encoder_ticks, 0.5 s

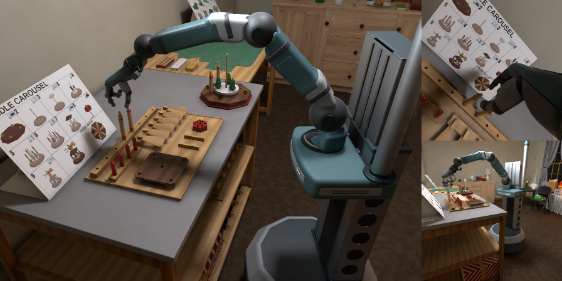R joints 11 37 70 35 0, 750 -114 933, 1 0 -100, 98 -19 1, 20, tips 15 23 124, 16 72 126, 6 43 74. Torso joints 474. Base. Camera 423 937 1486, 1 -83 -56, -100 -1 -1
2169,2466,2847,2451,2049,20,15,23,124,16,72,126,6,43,74,474,0,0,2048

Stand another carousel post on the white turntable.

2162,2476,2851,2433,2051,18,15,25,124,16,69,126,6,43,74,474,0,0,2048
